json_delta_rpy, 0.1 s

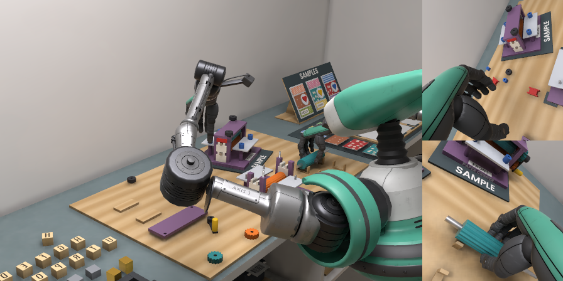R 595 -280 864, 0 0 -100, 97 25 0, 28, tips 16 26 124, 21 68 125, 4 69 125, -13 69 122, -27 66 109. L 581 161 1048, 0 -1 -100, -90 43 0, 60, tips 15 -10 124, 21 -84 126, 4 -85 125, -13 -84 121, -28 -86 109. Base. Camera -527 974 1566, 75 -56 -37, -59 -81 2

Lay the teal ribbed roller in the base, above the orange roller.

{"right": {"position": {"x": -1.1, "y": 2.6, "z": 17.4}, "rotation": {"roll": 0.0, "pitch": 0.1, "yaw": -0.2}, "grip": 0.13, "thumb": {"thumb_x": 0.1, "thumb_y": 1.5, "thumb_z": -0.8}, "index": {"index_x": -0.3, "index_y": -1.3, "index_z": -0.6}, "middle": {"middle_x": 0.0, "middle_y": -1.1, "middle_z": -0.1}, "little": {"little_x": 0.1, "little_y": -1.6, "little_z": 0.0}}}
